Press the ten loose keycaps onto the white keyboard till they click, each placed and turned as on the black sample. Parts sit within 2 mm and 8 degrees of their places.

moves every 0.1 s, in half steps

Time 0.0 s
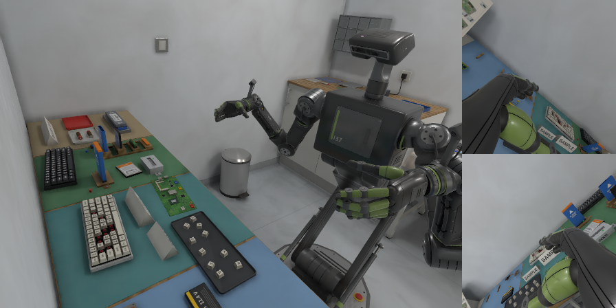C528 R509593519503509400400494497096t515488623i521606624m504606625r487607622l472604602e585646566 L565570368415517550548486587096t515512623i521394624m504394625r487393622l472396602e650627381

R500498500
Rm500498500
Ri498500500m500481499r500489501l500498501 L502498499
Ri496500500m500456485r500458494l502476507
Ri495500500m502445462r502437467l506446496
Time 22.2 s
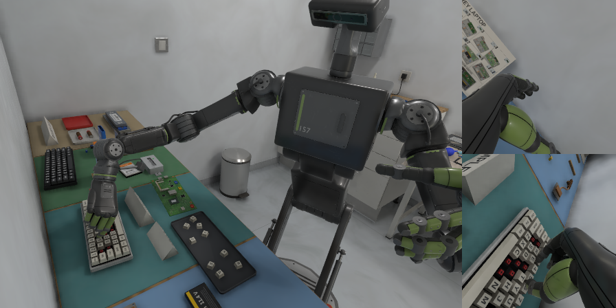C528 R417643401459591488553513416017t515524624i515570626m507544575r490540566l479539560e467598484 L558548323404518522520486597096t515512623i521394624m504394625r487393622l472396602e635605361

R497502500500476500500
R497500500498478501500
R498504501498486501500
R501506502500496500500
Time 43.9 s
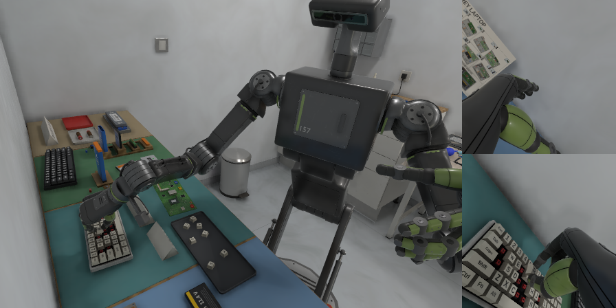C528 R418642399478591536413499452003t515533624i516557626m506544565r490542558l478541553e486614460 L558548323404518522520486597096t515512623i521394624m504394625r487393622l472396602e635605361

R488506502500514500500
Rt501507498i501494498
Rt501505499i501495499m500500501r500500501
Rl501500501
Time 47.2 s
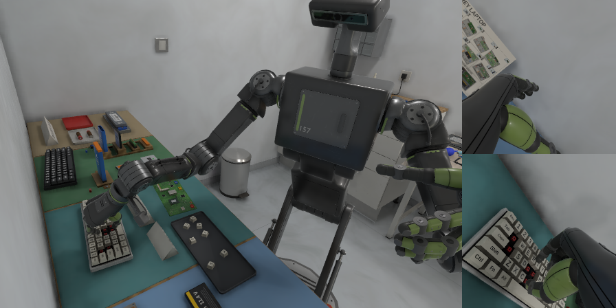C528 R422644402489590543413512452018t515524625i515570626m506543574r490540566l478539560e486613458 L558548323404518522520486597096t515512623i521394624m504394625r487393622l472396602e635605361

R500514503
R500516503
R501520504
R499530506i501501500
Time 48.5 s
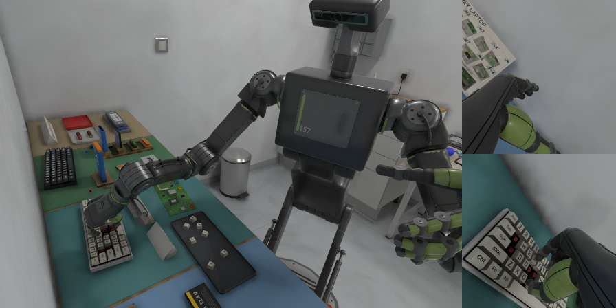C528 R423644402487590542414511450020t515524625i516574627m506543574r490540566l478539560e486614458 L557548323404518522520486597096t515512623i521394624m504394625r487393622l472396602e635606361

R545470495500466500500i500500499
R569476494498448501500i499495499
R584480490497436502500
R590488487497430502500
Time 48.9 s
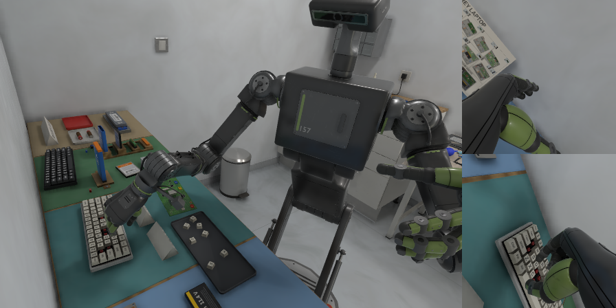C528 R437639399470590532442509419018t515524625i515571626m506543574r490540566l478539560e488619468 L558548323404517522520486597096t515512623i521394624m504394625r487393622l472396602e635605361

R593496485496424501500
R593500485496424501500
R591502486496424501500
R591504486496422498500i500499500
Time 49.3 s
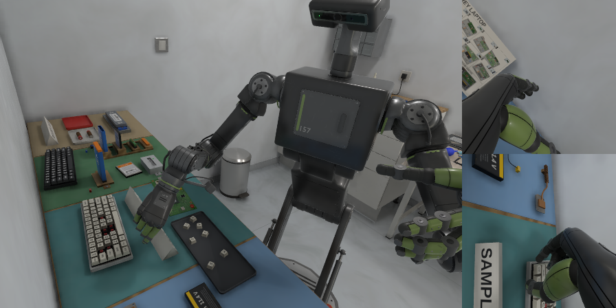C528 R457640394457590508496506400018t515524625i515570626m506543574r490540566l478539560e489621482 L558548323404518522520486597096t515512623i521394624m504394625r487393622l472396602e635605361

R591506486495422497500
R588506486495424497500
R588508486495424497500
R586510485495424497500
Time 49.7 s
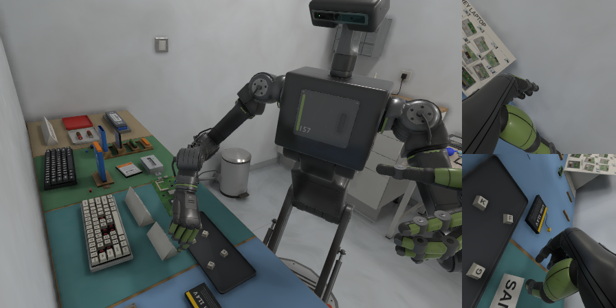C528 R477642390462590480552503415018t515524625i515570626m506543574r490540566l478539560e486618489 L558548323404518522520486597096t515512623i521394624m504394625r487393622l472396602e635605361

R582514484495426497500
R577520485496428495500
R570522485496436495500
R557522488498448497500
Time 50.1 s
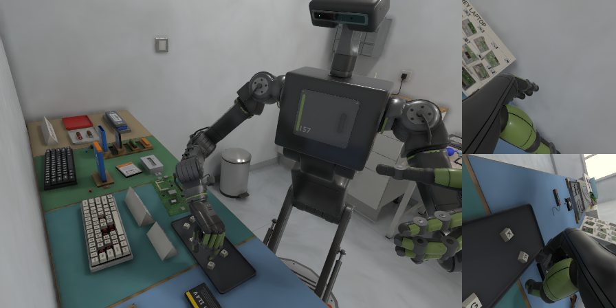C528 R494646385479590463587500451018t515524625i515570626m506543574r490540566l478539560e482615486 L558548323404518522520486597096t515512623i521394624m504394625r487393622l472396602e635605361

R542520492500460497500
R522512495500478497500
hold
R501498502
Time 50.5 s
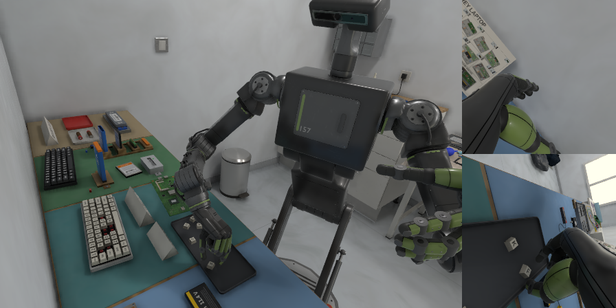C528 R498649384486591460593498464018t515524625i515570626m506543574r490540566l478539560e482615482 L558548323404518522520486597096t515512623i521394624m504394625r487393622l472396602e635605361

hold
R501500502t500506500i500493500
R498510501e510508500
R498520501500502500500t500506500i500493500
R500518503t500505500i501493500
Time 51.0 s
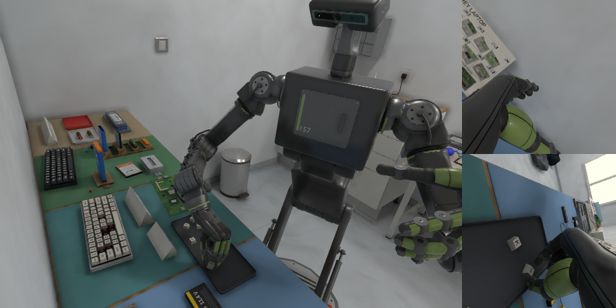C528 R498651384486591461593498463009t515529625i515563626m506543574r490540566l478539560e484617482 L558548323404518522520486597096t515512623i521394624m504394625r487393622l472396602e635605361

R500512503t500505500i501493500
Rt500505500i501493500
R501502502t500501499i500496499
Rt501506498i501493497m500500499r500501499l501500499
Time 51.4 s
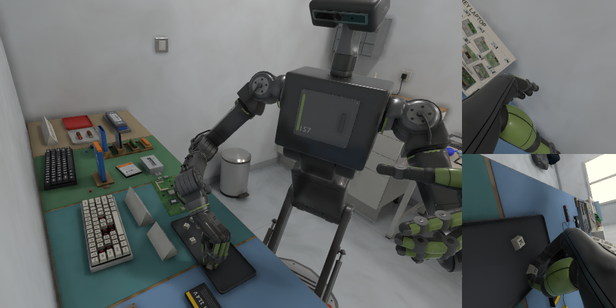C528 R498652384486591460593498463004t514532625i516558627m506543574r490540566l478539560e484617483 L558548323404518522520486597096t515512623i521394624m504394625r487393622l472396602e635605361

Rt502509497i502491496m500500497r500500497l501500497
Ri501492497
R500500503m500500497r500500497l501500497
R500488503m500500497r500500497l501500498
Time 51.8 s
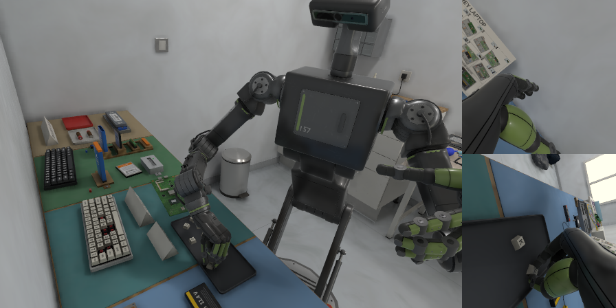C528 R498653384486591460593498463003t514533624i516557625m507543571r490540563l479539557e484617483 L558548323404518522520486597096t515512623i521394624m504394625r487393622l472396602e635605361

R497474502500504500500
R481466505498518501500t501506499i501495499m500500497r500500497l500501498
R463466511500534500500t501505499r500501498
R444466516500550500500
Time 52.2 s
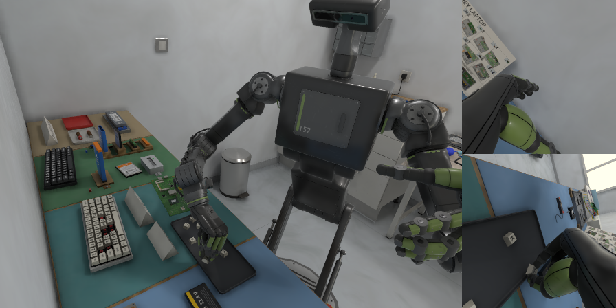C528 R493647385480591463587499451003t515533625i516558626m507543567r490540560l479540554e483616485 L558548323404517522520486597096t515512623i521394624m504394625r487393622l472396602e635605361

R430468518500564500500r500502500
R421474517500572500500m500500501l500500501
R417480518500574500500e520516515
R413484519500578500500
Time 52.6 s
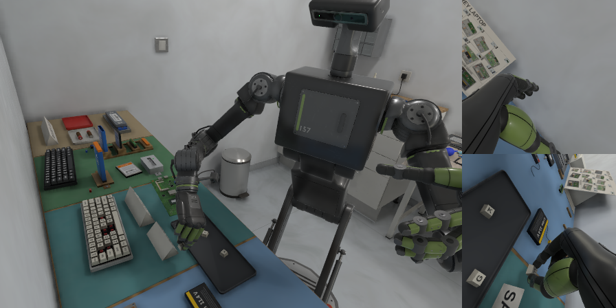C528 R476641390464591478551499414003t515533625i516558626m507543568r490542560l479540555e485616491 L558548323404518522520486597096t515512623i521394624m504394625r487393622l472396602e635605361

R413488519500578500500t500507498i501494498
R411490517500576500500i501493498m500501499r500500499l500500499
R411492517501578502500t500508498i501492498m500501498
R411494517501578502500t501508498i501492497r500500498l500501498
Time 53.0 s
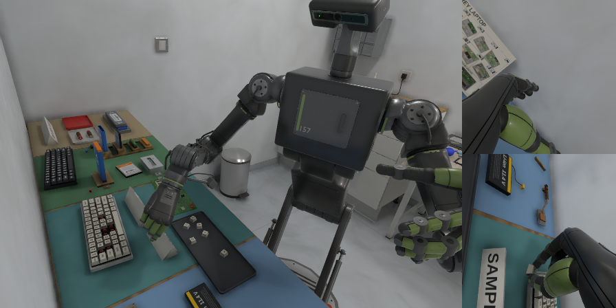C528 R455639395458591501494499400003t515533624i516558626m507544567r490542559l478540554e489621487 L558548323404518522520486597096t515512623i521394624m504394625r487393622l472396602e635605361

R408496517500578500500m500500498
R407498518500578500500
R408502517501578502500
R413510516501574502500
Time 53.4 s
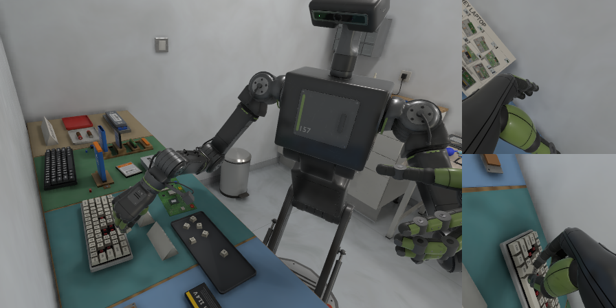C528 R435639400466591524439499421003t515533624i516557626m507544565r490542558l478541553e491622473 L558548323404518522520486597096t515512623i521394624m504394625r487393622l472396602e635605361

R422516514501566502500
R436518513501552502500
R455518511500538500500
R477512506500522500500
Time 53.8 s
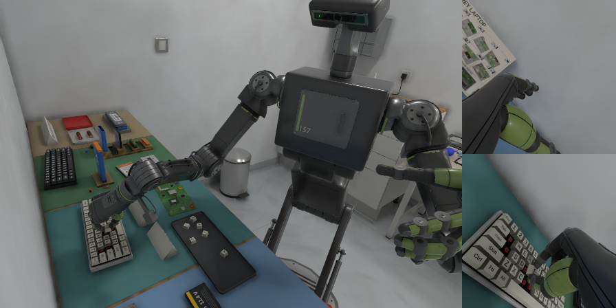C528 R421644403479591536412499452003t515533624i516557626m507544565r490542558l478541553e490618461 L558548323404518522520486597096t515512623i521394624m504394625r487393622l472396602e635606361

Rt501507498i501494498m500500499
Rt501505499i500495499m500500501
Rr500500501l501499501
Rm500500502
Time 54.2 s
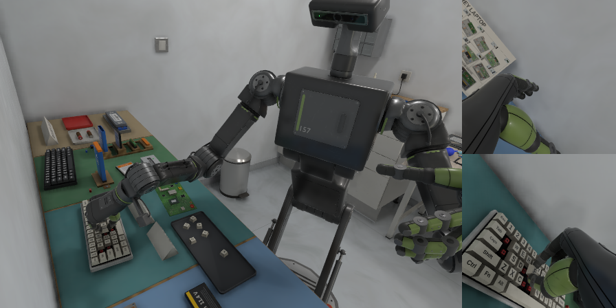C528 R420644403480591537411499455003t515533625i516558626m507544566r490542558l478541553e490618460 L558548323404518522520486597096t515512623i521394624m504394625r487393622l472396602e635606361

Rr500500502l501499502
R501500502500498500500
R501504502500496500500
R501506502498494501500
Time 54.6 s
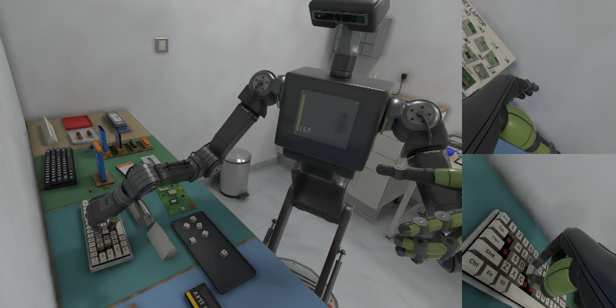C528 R421645403479591536412498453003t515533625i516558626m507544567r490542560l479540555e490618461 L558548323404518522520486597096t515512623i521394624m504394625r487393622l472396602e635606361

R500504503
R500502503
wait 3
R501498502t500503499i500497499
R501500502t500499500i500499500
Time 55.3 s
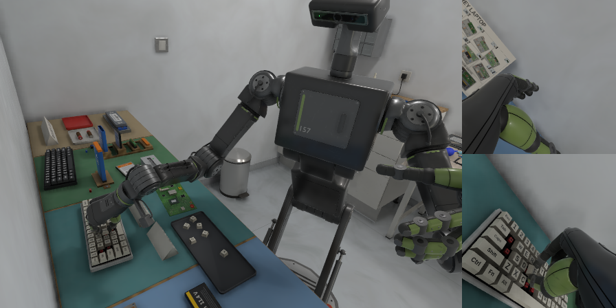C528 R420646403478591536412498452004t515532625i516558626m507544567r490542560l479540555e490618462 L558548323404518522520486597096t515512623i521394624m504394625r487393622l472396602e635606361

R501498502t500498500i500502500
Rt500496500i499504500
R501492502t500490500i499513499m500500502r500500501l500500501
R502490503502500499500t500492499i499511499r500499503l500500502
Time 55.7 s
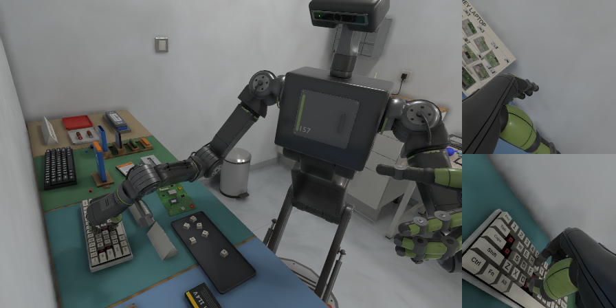C528 R421645403479591536412498452015t515525625i515566626m507544568r490542561l479540555e490618462 L558548323404518522520486597096t515512623i521394624m504394625r487393622l472396602e635606361

R508490507505500493500t500496500m500500502r500498503l500499504
R517492509508500488500i500502500m500500502r500499503l500499503
R522492511509498485500t500501500l500500502
R522494511508498484500i500499500m499500502r500500502l500500501
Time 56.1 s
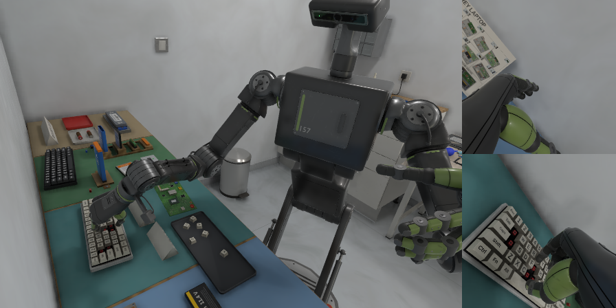C528 R424644405486590541413509452019t515524624i515570625m507544570r490540564l479539559e490618461 L558548323404518522520486597096t515512623i521394624m504394625r487393622l472396602e635606361

R513496507505500491500m499500502
R505498503m500500502
Rm500500502
Rm500500502
hold
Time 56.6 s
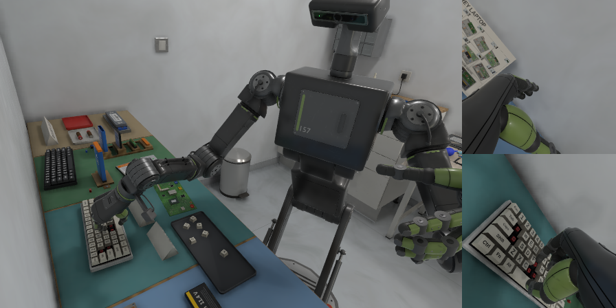C528 R426644405489590542413512452018t515524624i515570625m506544573r491540565l479539559e489617460 L558548323404518522520486597096t515512623i521394624m504394625r487393622l472396602e635606361

R500506503m500500502
R500514503m500500501
R500516503
R501518504
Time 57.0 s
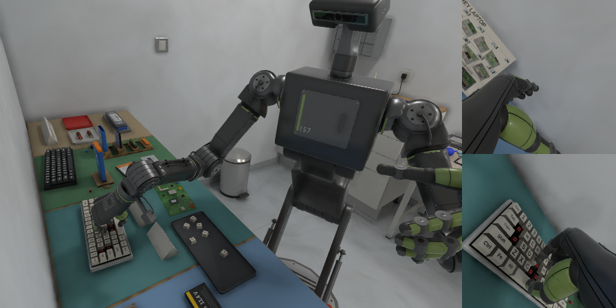C528 R425646405488590542413511452017t515524624i515568625m506544574r490540565l479539559e490617460 L558548323404517522520486597096t515512623i521394624m504394625r487393622l472396602e635605361

R501528504500500497500
R502536506i500502501
R503536508
Ri500505502
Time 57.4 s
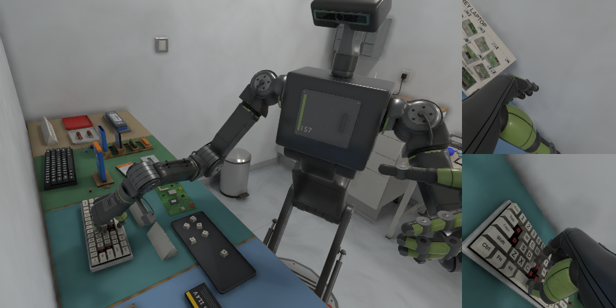C528 R424646405486590541413508452015t515524624i515565624m506544574r490540565l479539559e490618460 L559548323404517522520486597096t515512623i521394624m504394625r487393622l472396602e635606361

R506534508i500506502
Ri500508502
R506528508i500509503
R508504507
R511478504504498492500i500510503
R520460502499486496500
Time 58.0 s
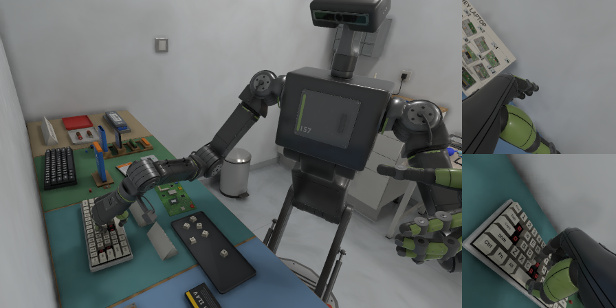C528 R426645406489590542413512452019t515524624i515572627m506544574r490540565l479539559e490618460 L558548323404518522520486597096t515512623i521394624m504394625r487393622l472396602e635606361

R535450503495472497500i500500499
R557454508491458495500i500496499
R569460509487448493500i500495499
R576474506484440490500
